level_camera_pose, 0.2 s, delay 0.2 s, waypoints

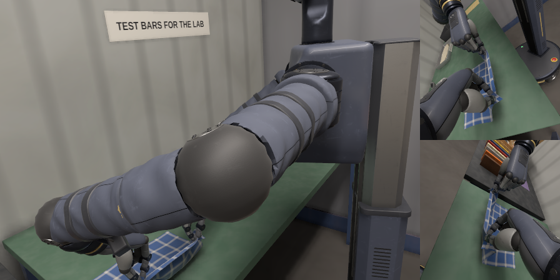R -67 437 625, 0 100 0, -81 0 -58, 0, tips 15 49 123, 15 63 125, 7 45 63, -10 43 56, -22 42 51. L -187 437 487, 0 100 0, -51 0 -86, 0, tips 16 -48 123, 15 -62 125, 7 -45 63, -10 -43 56, -22 -42 51. Base. Camera 530, -3 31 95, 100 9 0
R483609406500600500419500442000t500500500i500500500m500500500r500500500l500500500 L453609372500600500449500414000t500500500i500500500m500500500r500500500l500500500 B500500500

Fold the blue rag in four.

R476602414500600500419500442000t501507497i501493498m500500501l501499501 L446602379500600501450500413001t500495498i502508497l501501500 B499500500
